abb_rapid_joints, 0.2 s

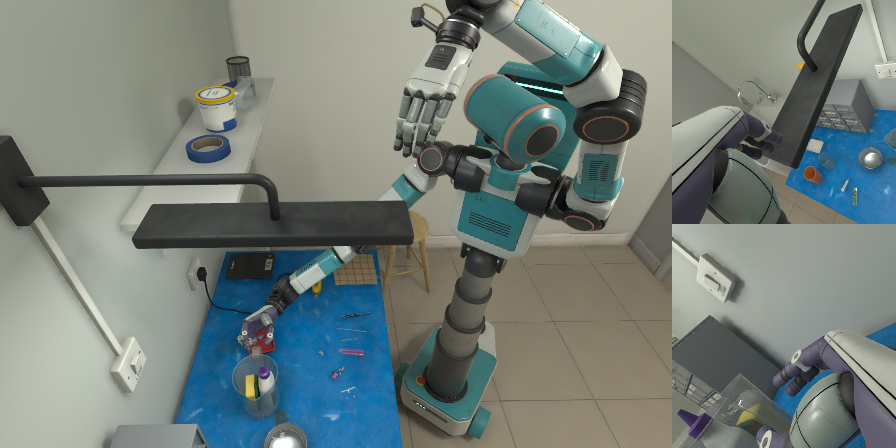R joints 24 26 10 33 138 -49 -36, 606 -428 106, 66 75 0, 75 -66 0, 40, tips 15 20 122, 24 75 123, 6 75 123, -9 32 78, -18 32 70. L joints 153 -2 -100 49 115 -98 50, 444 -82 811, 0 0 -100, -100 0 0, 93, tips 15 10 122, 21 -103 119, 4 -105 123, -13 -106 119, -28 -102 98. Torso joints 490. Camera 1004 165 1108, -62 -46 -63, -59 81 -1
T_ROB_R: MoveAbsJ [24.3,26.4,10.3,32.6,138.0,-49.2,-36.4], vmax, fine, tool0;
T_ROB_R: g_MoveTo 40.1;
T_ROB_R: Set_thumb [15.3,20.1,121.6];
T_ROB_R: Set_index [23.9,75.1,123.1];
T_ROB_R: Set_middle [6.1,75.2,122.6];
T_ROB_R: Set_ring [-8.6,31.6,78.2];
T_ROB_R: Set_little [-18.2,32.5,70.2];
T_ROB_L: MoveAbsJ [152.5,-1.7,-99.8,49.0,115.0,-98.1,50.4], vmax, fine, tool0;
T_ROB_L: g_MoveTo 93.1;
T_ROB_L: Set_thumb [15.0,9.7,122.0];
T_ROB_L: Set_index [21.2,-103.4,119.1];
T_ROB_L: Set_middle [4.0,-104.9,122.9];
T_ROB_L: Set_ring [-12.5,-105.6,119.4];
T_ROB_L: Set_little [-28.4,-101.5,98.4];
Set_torso [490.0];

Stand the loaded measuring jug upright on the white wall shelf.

T_ROB_R: MoveAbsJ [24.8,25.3,9.9,33.7,137.1,-47.1,-36.3], vmax, fine, tool0;
T_ROB_R: Set_thumb [15.4,19.9,121.6];
T_ROB_R: Set_index [23.9,74.9,122.2];
T_ROB_R: Set_ring [-9.2,31.6,77.2];
T_ROB_R: Set_little [-17.4,32.8,70.6];
